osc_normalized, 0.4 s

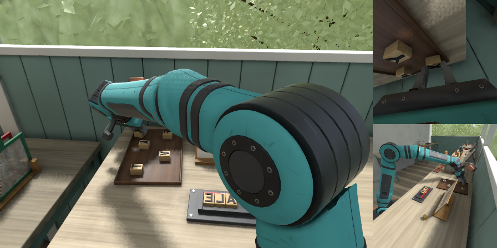R 639 640 36, 62 -2 -78, 3 100 0, 33. Camera -29 231 475, 83 28 -48, 32 -95 0

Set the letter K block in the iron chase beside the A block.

[-0.064, -0.078, 0.242, -0.001, 0.003, -0.069, 1.00]
